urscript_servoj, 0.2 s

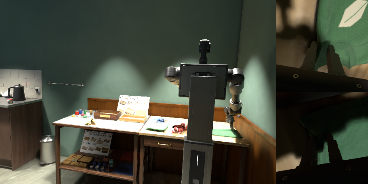R joints 32 9 0 51 -23 -103 104, 524 -361 836, -34 -18 -92, -94 -2 35, 21. L joints 65 -17 -140 20 -47 45 62, 529 4 836, -26 -19 -95, -96 -2 27, 21. Torso joints 914. Base. Camera -1613 79 1423, 96 27 -12, 27 -96 3
servoj([0.5600, 0.1553, 0.0004, 0.8869, -0.3931, -1.7958, 1.8099]) # right
rq_move(207) # right
servoj([1.1329, -0.3034, -2.4499, 0.3548, -0.8133, 0.7834, 1.0908]) # left
rq_move(207) # left
set_torso([0.914])
set_base([0.000, 0.000, 0.0000])

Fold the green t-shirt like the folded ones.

servoj([0.5718, 0.1553, -0.0049, 0.8704, -0.3893, -1.7895, 1.8084]) # right
rq_move(184) # right
servoj([1.1357, -0.3033, -2.4555, 0.3561, -0.8082, 0.7891, 1.0961]) # left
rq_move(183) # left
set_base([0.000, 0.000, 0.0005])
